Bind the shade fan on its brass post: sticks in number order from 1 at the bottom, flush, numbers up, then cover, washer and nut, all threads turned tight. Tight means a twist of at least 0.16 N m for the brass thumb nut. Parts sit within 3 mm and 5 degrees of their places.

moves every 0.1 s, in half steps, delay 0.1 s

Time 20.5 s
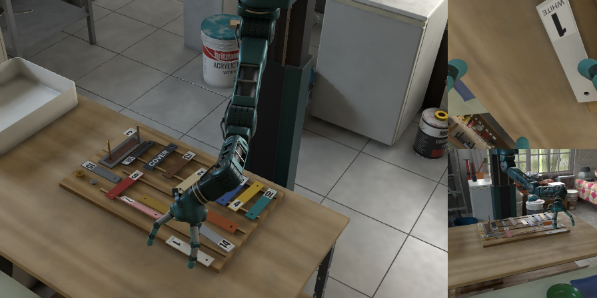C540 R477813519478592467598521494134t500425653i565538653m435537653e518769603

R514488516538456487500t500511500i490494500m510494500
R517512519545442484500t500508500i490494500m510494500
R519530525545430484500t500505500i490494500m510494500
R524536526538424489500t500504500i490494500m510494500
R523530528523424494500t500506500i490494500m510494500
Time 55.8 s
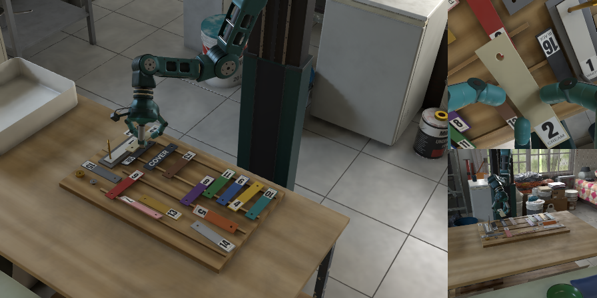C540 R440802622501600499505501600039t500472635i526515638m478512636e501755666

R418508539501498502500
R438510530
R464508519i493496496
R486504509
R498500501
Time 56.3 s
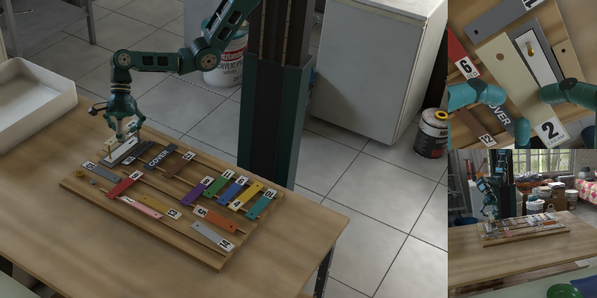C540 R427804629500600500504500600039t500472635i526515638m478512636e490751667

hold
hold
R493504517507500508500
R488508532512502517500
R488508534510502518500
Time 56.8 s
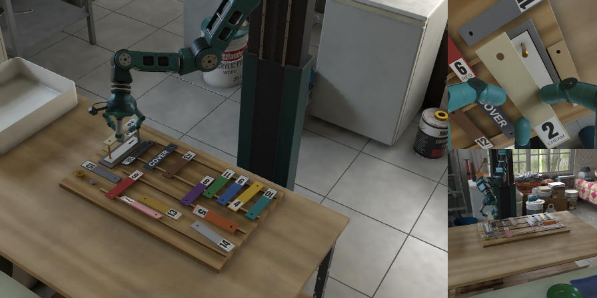C540 R425805632494600504505496600039t500472635i526515638m478512636e492752667

R492506524507502513500
R494506513505500507500
R498508505
R500512500
R500516500
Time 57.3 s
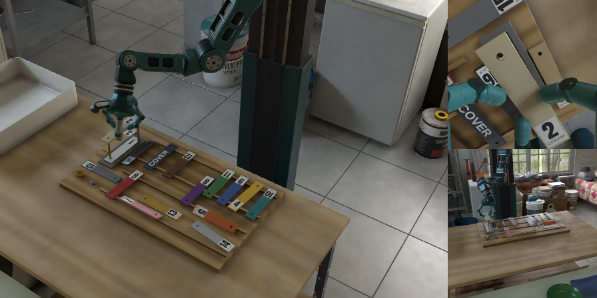C540 R424807636489599507506493600039t500472635i526515638m478512636e494753668

R502512499
hold
hold
hold
R498526501
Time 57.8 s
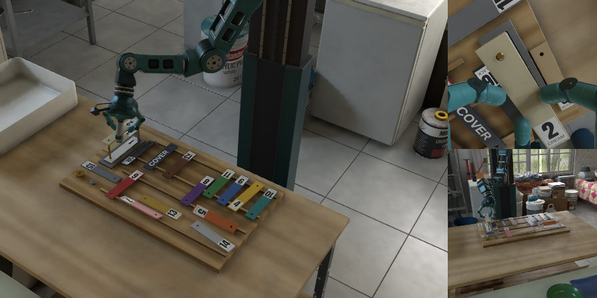C540 R424809636489599507506493600039t500472635i526515638m478512636e495753668

R498554501
R500568500
R502564499m504498498
R501554497498502501500
R502542499t500501500
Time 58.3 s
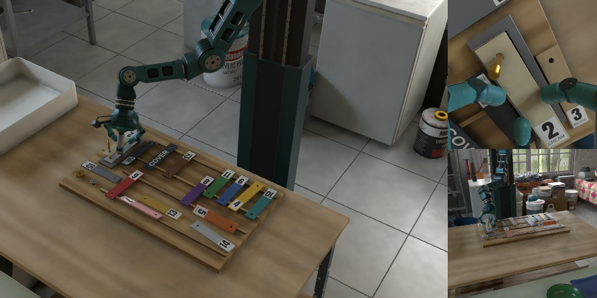C540 R424823636489599507506493600039t500472635i526515638m479512636e493752668

R502526499501502502500t500499501i495497498m501499500
R500514500501502502500t500497502i500500499m496502501
Rt500495502i503502501m493504503
Rt500495503i504502501m492504503
Rm492504503
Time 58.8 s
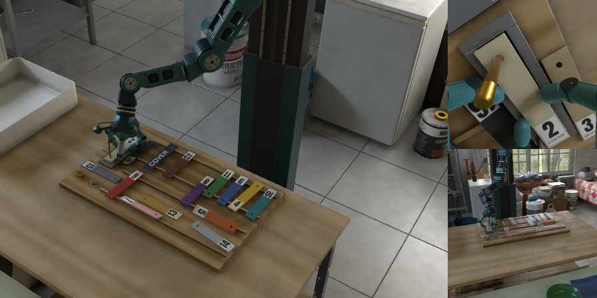C540 R424827636488599508508493599046t500467637i528516638m475514637e493752667

Rm493504502
R502498499m496502501
R500478500499500496500t500500499m499500500
R500454500496500495500t500501500m501499500
R498426501495500493500
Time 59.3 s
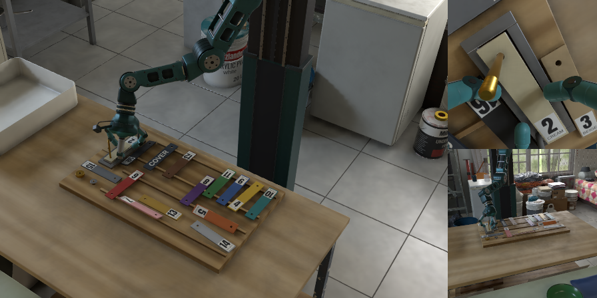C540 R424823635490599506507494600052t500466638i529517639m470518639e493752668

R501408502495502491500
R498396505494504489500
R494398513494508489500t500498502i503501504m498501504
R488426532494518489500t500493509i507504511m494504511
R484462550495528491500t500487513i511506513m489506513
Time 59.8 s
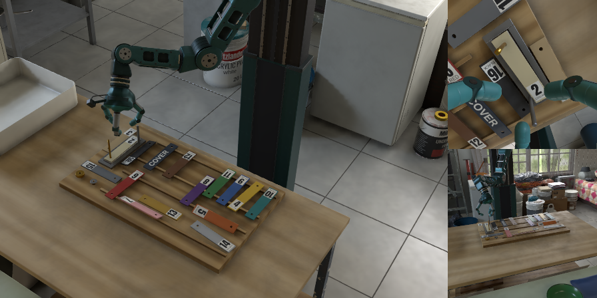C540 R423799638498600501513499599058t500464642i533519644m467519644e490751670

R482488564495536493500t500485510i512507509m488507509
R480502564499536498500
R484532552500530500500
R490560537500522500500
R495582521502512499500
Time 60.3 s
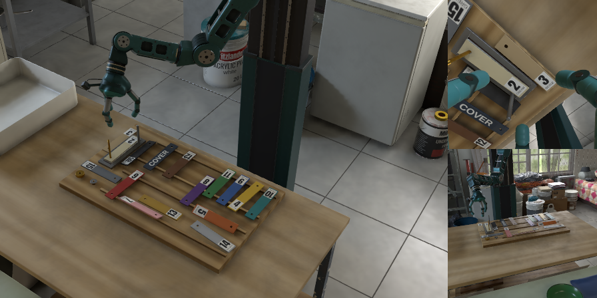C540 R419804652501600499540501592086t500449653i544526653m456526653e491752675

R496586508
R500574500
R499552498
R500528500
hold
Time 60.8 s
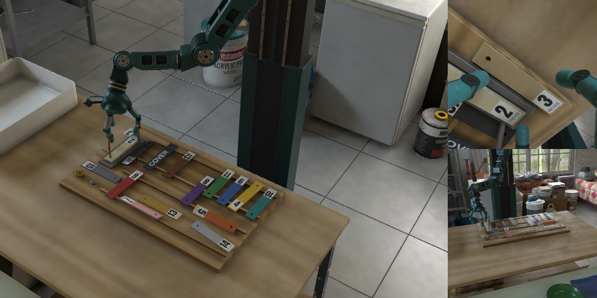C540 R419820653501600500541499591086t500449653i545526653m456526653e490751675

hold
hold
R484496484513500495500
R469492471528502488500
R460488463535502486500
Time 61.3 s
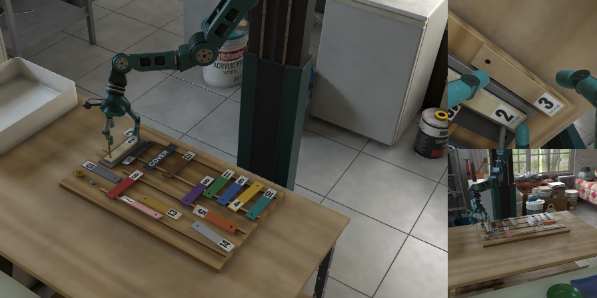C540 R416819651505600509541490590086t500449653i545526653m456526653e484748672

R465492466533500486500
R477500476523500492500
R493512492
R503520503
R503516503
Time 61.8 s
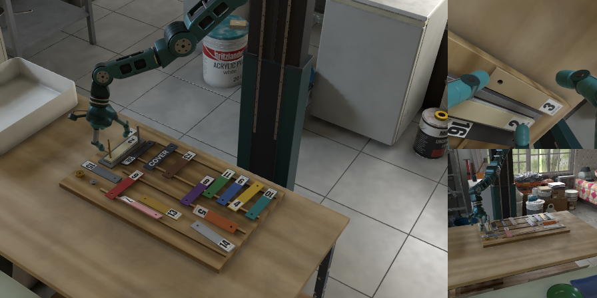C540 R411821647512596525541472587086t500449653i545526653m456526653e471735663

R500512500
R500510500
R505506509
R514502521
R520500527
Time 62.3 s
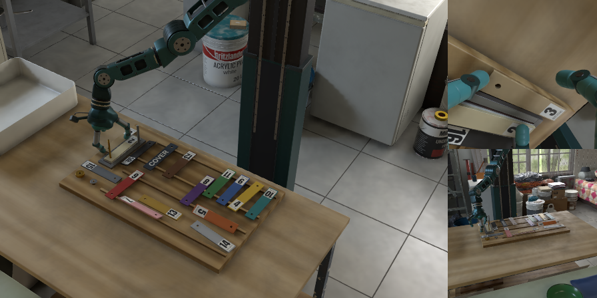C540 R412823649511596525541473587086t500448652i545526653m456526653e473737665

R521500529
R518500528
R518502528
R517502526
R517502526
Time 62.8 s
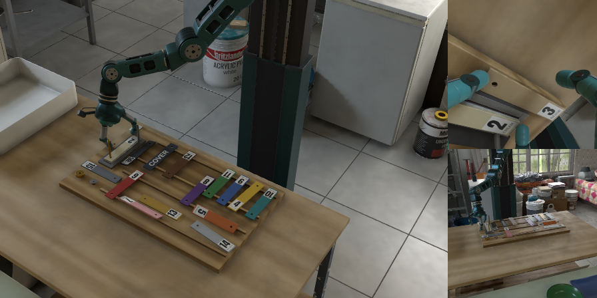C540 R417823655511596524541473587087t500448652i545526653m456526653e481745669

R518502528
R519502529
R519502529
R520502527
R519502525
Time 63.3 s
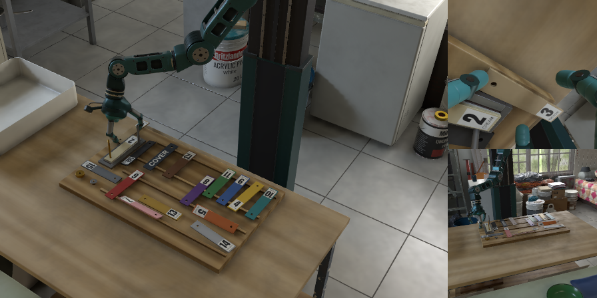C540 R422823662511596524541474587087t500448652i545526653m456526653e487749673

R517500524
R510496516
R502488506
R499478498
R499472498
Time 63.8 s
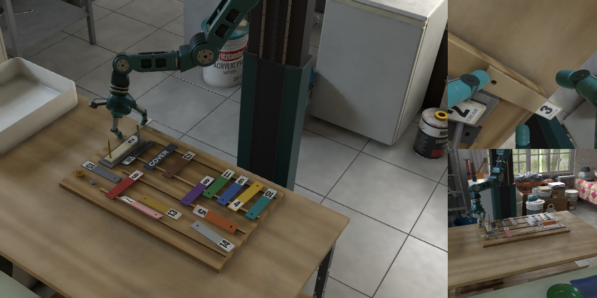C540 R424820666511596524541473587086t500448652i545526653m456526653e490751674

R499480498
R500492500
hold
hold
R500478500498500501500
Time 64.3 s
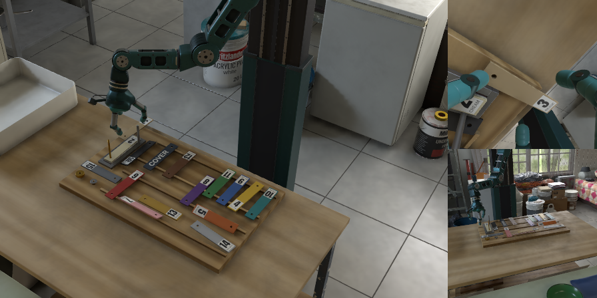C540 R424818665511596525541473587086t500448652i545526653m456526653e490751674

R500452500494500502500
R501424502491498503500
R506412504487496505500t500502500i498499500m502499500
R517424513484488503500t500507500i493496498m507496498
R533450522484476502500t500511494i490494493m510494493
